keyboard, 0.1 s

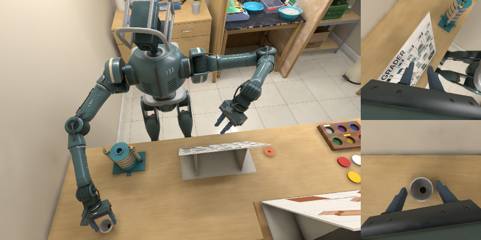R -408 931 41, 20 82 -54, -93 -1 -36, 74. L 143 662 400, -44 87 -21, -46 -1 89, 34. Base. Camera 983, -5 83 56, 100 6 0

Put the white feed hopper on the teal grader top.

R> f2
